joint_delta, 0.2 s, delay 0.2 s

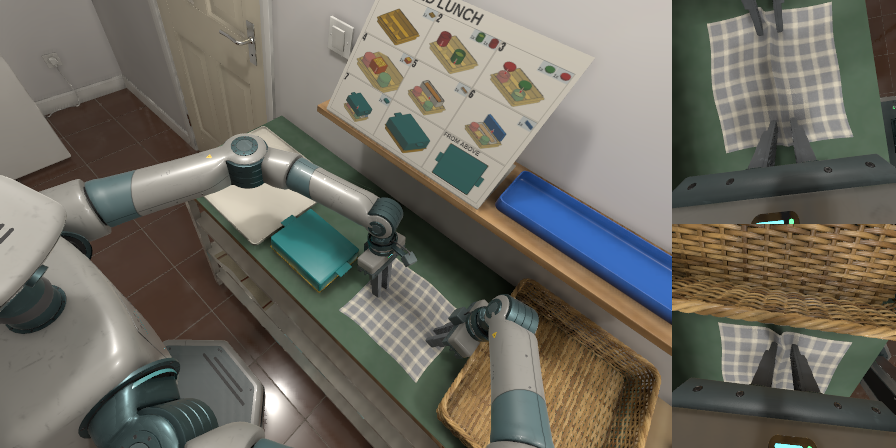R joints 112 63 -121 90 -67 74 -69, 603 -445 16, 0 24 -97, -100 1 0, 24. L joints 93 -12 -93 63 98 -74 -17, 605 -261 16, 0 -25 -97, -100 1 0, 24. Torso joints 543. Base. Camera 171 -380 825, 49 34 -80, 68 -72 11

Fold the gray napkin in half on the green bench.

R498500500501499497501494 L498499498498498502504494 B500500500
